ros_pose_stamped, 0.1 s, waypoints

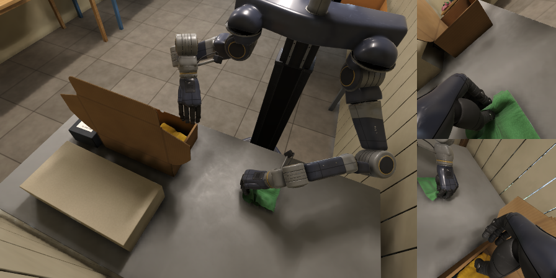R 349 -275 1012, 0 0 -100, 87 50 0, 40, tips 15 20 124, 21 74 126, 4 74 125, -13 75 122, -28 77 109. L 425 2 798, 0 1 -100, 0 100 1, 0, tips 15 -36 125, 22 -50 126, 2 -50 126, -12 -47 122, -28 -48 109. Base. Camera 858 -24 1642, -55 -21 -81, -40 92 4
right_pose: {position: {x: 0.3486, y: -0.2747, z: 1.0123}, orientation: {x: -0.501, y: -0.865, z: -0.001, w: 0.001}}
right_gripper: {position: 0.0398}
right_thumb: {thumb_x: 0.0149, thumb_y: 0.0196, thumb_z: 0.1240}
right_index: {index_x: 0.0211, index_y: 0.0744, index_z: 0.1256}
right_middle: {middle_x: 0.0038, middle_y: 0.0743, middle_z: 0.1251}
right_ring: {ring_x: -0.0127, ring_y: 0.0751, ring_z: 0.1218}
right_little: {little_x: -0.0278, little_y: 0.0768, little_z: 0.1091}
left_pose: {position: {x: 0.4252, y: 0.0016, z: 0.7977}, orientation: {x: -0.001, y: -1.000, z: -0.006, w: 0.000}}
left_gripper: {position: 0.0000}
left_thumb: {thumb_x: 0.0146, thumb_y: -0.0363, thumb_z: 0.1249}
left_index: {index_x: 0.0220, index_y: -0.0500, index_z: 0.1256}
left_middle: {middle_x: 0.0023, middle_y: -0.0504, middle_z: 0.1256}
left_ring: {ring_x: -0.0122, ring_y: -0.0468, ring_z: 0.1216}
left_little: {little_x: -0.0279, little_y: -0.0485, little_z: 0.1091}
base: {forward: 0.0000, left: 0.0000, turn_left: 0.000}

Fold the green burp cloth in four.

right_pose: {position: {x: 0.3483, y: -0.2744, z: 1.0118}, orientation: {x: -0.501, y: -0.865, z: -0.001, w: 0.001}}
right_gripper: {position: 0.0400}
right_thumb: {thumb_x: 0.0150, thumb_y: 0.0193, thumb_z: 0.1240}
right_index: {index_x: 0.0211, index_y: 0.0738, index_z: 0.1256}
right_middle: {middle_x: 0.0038, middle_y: 0.0734, middle_z: 0.1250}
right_ring: {ring_x: -0.0127, ring_y: 0.0752, ring_z: 0.1217}
right_little: {little_x: -0.0277, little_y: 0.0770, little_z: 0.1090}
left_pose: {position: {x: 0.4247, y: 0.0036, z: 0.8043}, orientation: {x: 0.007, y: -1.000, z: -0.004, w: 0.000}}
left_thumb: {thumb_x: 0.0198, thumb_y: -0.0750, thumb_z: 0.1052}
left_index: {index_x: 0.0187, index_y: -0.0281, index_z: 0.1152}
left_middle: {middle_x: 0.0048, middle_y: -0.0399, middle_z: 0.1198}
left_ring: {ring_x: -0.0122, ring_y: -0.0474, ring_z: 0.1216}
left_little: {little_x: -0.0278, little_y: -0.0493, little_z: 0.1090}
base: {forward: -0.0006, left: -0.0006, turn_left: 0.000}
